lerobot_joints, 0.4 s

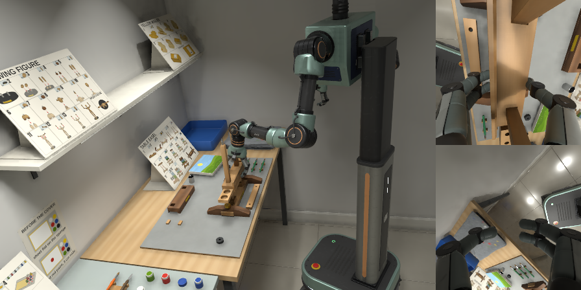R joints -29 46 132 28 -80 -132, 343 -347 237, 28 -6 -96, -91 31 -28, 33, tips 0 -26 130, 12 24 132, -12 24 131. L joints -10 25 102 18 -83 -152, 406 379 139, 16 10 -98, 91 38 19, 53, tips 0 36 145, 12 -35 146, -12 -35 146. Torso joints 931. Base. Camera -579 1493 992, 63 -65 -42, -76 -63 -15
{"right_j1.pos": -28.5, "right_j2.pos": 45.6, "right_j3.pos": 131.6, "right_j4.pos": 28.2, "right_j5.pos": -80.2, "right_j6.pos": -132.5, "right_grip.pos": 26, "right_thumb_x.pos": 0.0, "right_thumb_y.pos": -25.9, "right_thumb_z.pos": 130.4, "right_index_x.pos": 11.5, "right_index_y.pos": 24.1, "right_index_z.pos": 131.6, "right_middle_x.pos": -11.5, "right_middle_y.pos": 24.1, "right_middle_z.pos": 131.4, "left_j1.pos": -9.5, "left_j2.pos": 24.6, "left_j3.pos": 102.1, "left_j4.pos": 17.6, "left_j5.pos": -82.6, "left_j6.pos": -152.0, "left_grip.pos": 42, "left_thumb_x.pos": 0.0, "left_thumb_y.pos": 35.5, "left_thumb_z.pos": 145.0, "left_index_x.pos": 11.5, "left_index_y.pos": -34.9, "left_index_z.pos": 146.2, "left_middle_x.pos": -11.5, "left_middle_y.pos": -35.0, "left_middle_z.pos": 146.3, "t1.pos": 930.9, "forward.pos": 0.0, "left.pos": 0.0, "turn_left.pos": 0.0}

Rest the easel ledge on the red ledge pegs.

{"right_j1.pos": -28.4, "right_j2.pos": 45.5, "right_j3.pos": 131.6, "right_j4.pos": 28.2, "right_j5.pos": -80.3, "right_j6.pos": -132.6, "right_grip.pos": 100, "right_thumb_x.pos": 0.0, "right_thumb_y.pos": -70.3, "right_thumb_z.pos": 146.7, "right_index_x.pos": 11.5, "right_index_y.pos": 73.5, "right_index_z.pos": 147.1, "right_middle_x.pos": -11.5, "right_middle_y.pos": 73.5, "right_middle_z.pos": 147.0, "left_j1.pos": -9.5, "left_j2.pos": 24.5, "left_j3.pos": 101.8, "left_j4.pos": 17.6, "left_j5.pos": -82.6, "left_j6.pos": -152.1, "left_grip.pos": 31, "left_thumb_x.pos": 0.0, "left_thumb_y.pos": 11.3, "left_thumb_z.pos": 138.3, "left_index_x.pos": 11.5, "left_index_y.pos": -15.5, "left_index_z.pos": 142.3, "left_middle_x.pos": -11.5, "left_middle_y.pos": -14.4, "left_middle_z.pos": 140.9, "t1.pos": 930.8, "forward.pos": -0.1, "left.pos": 0.0, "turn_left.pos": 0.0}
